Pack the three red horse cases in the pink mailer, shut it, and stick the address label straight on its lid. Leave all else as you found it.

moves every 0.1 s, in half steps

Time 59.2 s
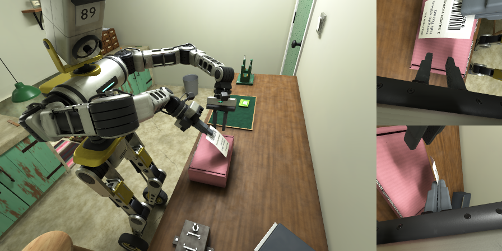C539 R511620382573564476561423480000e457555330 L520629398486589456405500530026e492579485

R498516499
R494526500
R489532503
R484534505
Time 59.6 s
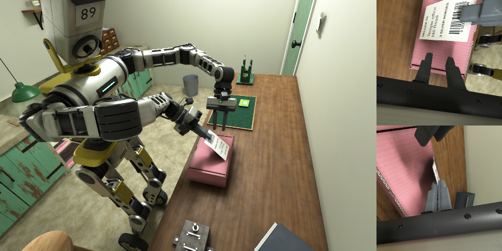C539 R509626382573564476561423480000e458558331 L520629398486589456405500530026e492579485

R479534506
R479536506 L500502494
R481536506 L499504485
R486536504 L496510463
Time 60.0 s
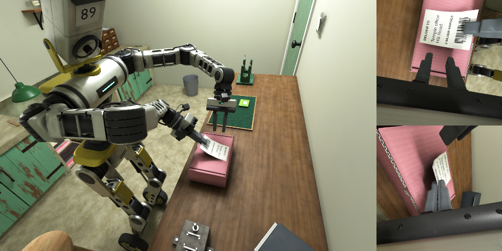C539 R505634384573564476561423480000e460563333 L520630396486589456405500530026e493580484

R491536501 L494516441
R496528501 L492528428e513506435
R497518501 L492538428
L494540448
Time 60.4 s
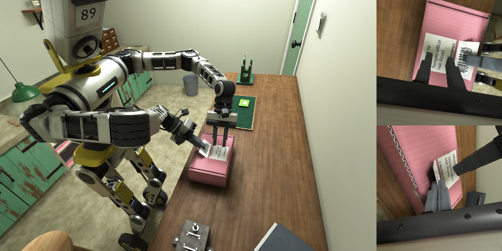C539 R504639384573564476561423480000e461568335 L518637381486589457405500531026e495582471

R500502500 L496540469
L500528487
L501516496
R502500501 L500508500
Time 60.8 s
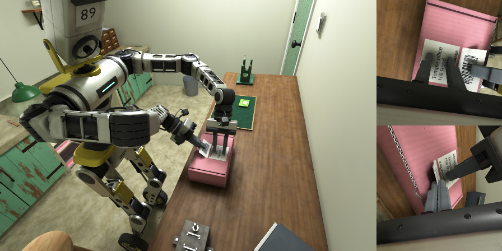C539 R504639384573564476561423480000e461568335 L518641378486589456405500530026e495585467

R503498499502500501510
R504494499502500501508
R507492498500500500507
R507494498
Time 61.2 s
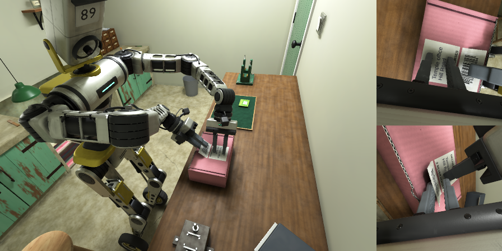C539 R505638383573564476561423480017e461567334 L518642378486589456405500530026e495585467

R504496499500500500504
L500508500501502498500
R500498500
R495494503 L500506500497500495500
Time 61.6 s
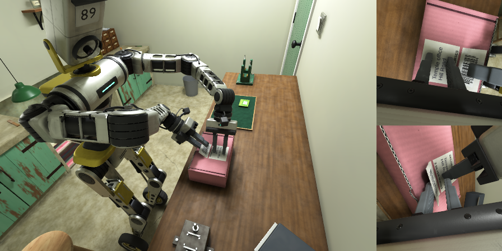C539 R505637383573564476561423480020e461567334 L518642378487589456405502531026e495585467

R486488504 L500506500497500491500
R477480499 L500504500498500493500
R473472491 L500504500499500496500
R473464468e483464469 L499500502
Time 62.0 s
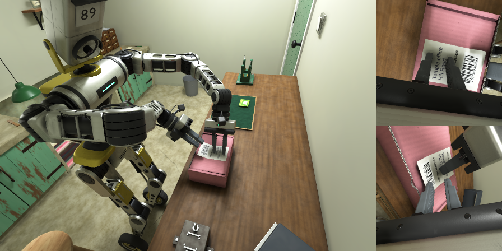C539 R500632382573564477561423480020e460564332 L518642378491589455405507531026e495585469

R477462444 L497494503
R481460424499500502500 L486486504
R485458413499500502518 L474482508
R487460411500500500500 L464490513
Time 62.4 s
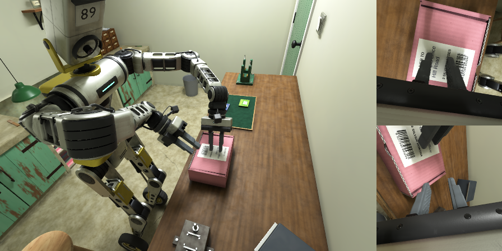C539 R496623365573564477561424480038e450555317 L514639379492589455405507531026e495583471

R489464418500500500537 L458502513
R493474439e442478447 L467512510500500500500
R496484461 L479518506
R500492481 L491516503
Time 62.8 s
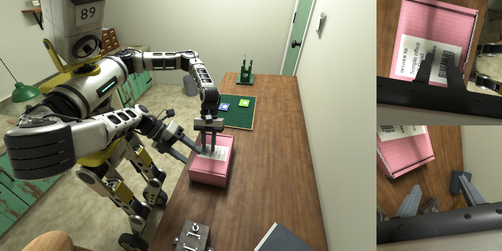C539 R494618353573565477561424480069e437551304 L508642381492589455405507531026e494584476

R500498494 L497510501
hold
hold
hold
L503490505e501488504
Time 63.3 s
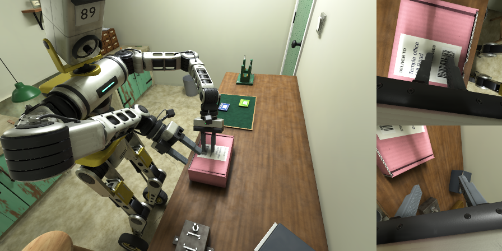C539 R494618353573565477561424480069e436551303 L508642382492589455405507531026e494584476

L504474514e501480511
L508450528e497474528
L510438547e492472542
L515438564e487468559
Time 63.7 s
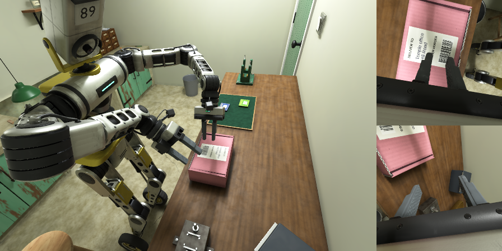C539 R494617353573565477561424480069e437550303 L510631390492589455405507531026e493579482

L518446578500500500519
L519454582
L518462578500500500540
L513478561500500500525
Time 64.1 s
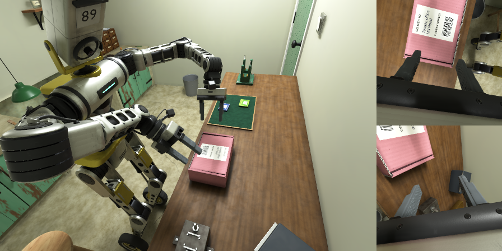C539 R494617353573565477561424480069e436551303 L513622405493589454405508530066e488575496

L508486539
L504494518
hold
hold
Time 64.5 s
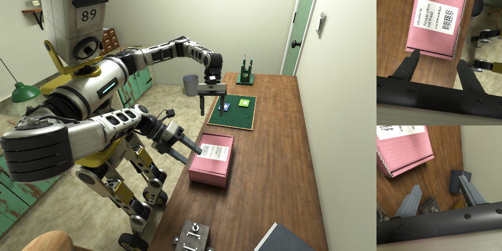C539 R494618353573565477561424480069e436551303 L514620411492589454405508530070e486575500

hold
hold
hold
hold
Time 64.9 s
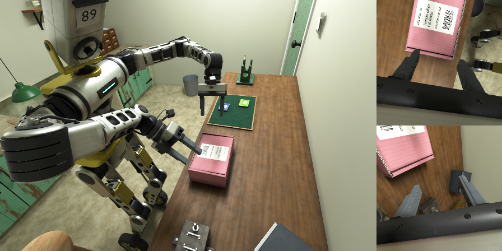C539 R494618353573565477561424480069e436551303 L514620411492589454405508530070e486575500

hold
hold
hold
hold
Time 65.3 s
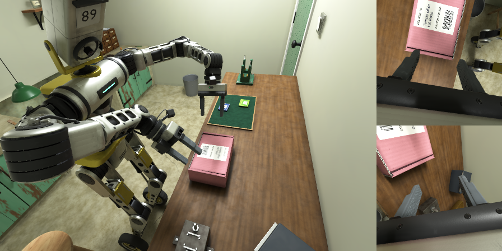C539 R494618353573565477561424480069e436551303 L514620411492589454405508530070e486575500

done
